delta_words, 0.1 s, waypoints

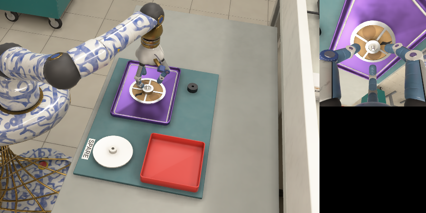R 23 980 1076, 0 100 0, -99 0 10, 57, tips 0 -37 147, 31 18 147, -31 18 146. Base. Camera 1057, 4 72 69, 100 -6 0

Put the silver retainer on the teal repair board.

R down 3 ccw 1 open 9t500496500i505502500m495503500 B501501500
